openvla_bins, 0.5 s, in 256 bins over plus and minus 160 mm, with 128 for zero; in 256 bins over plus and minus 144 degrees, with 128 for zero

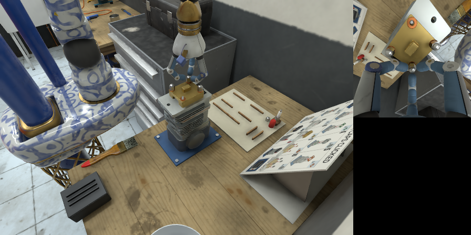R 39 -124 605, 4 67 74, -71 -50 49, 20, tips 0 -18 132, 16 9 132, -16 9 132. Base. Camera 622, -4 -68 -73

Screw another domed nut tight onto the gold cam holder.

128 128 128 129 141 142 8 128 132 128 123 124 128 133 125 128 128 128 128
